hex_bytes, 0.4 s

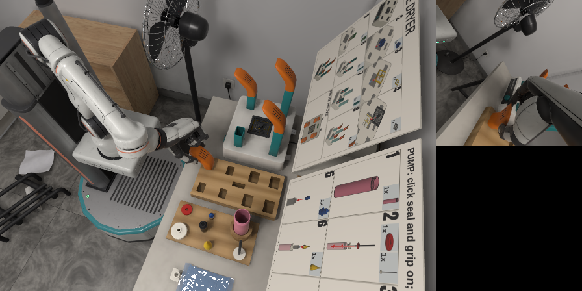R -109 890 487, 47 87 -17, 34 0 94, 27, tips 21 33 176, 21 100 178, 9 62 99, -14 57 88, -30 57 80. Base. Camera 979, -4 87 50, 100 4 0

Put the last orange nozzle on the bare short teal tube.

62785E541800800800E998008008008008008008017FF7D080280E7CE7F680C7DE800800800
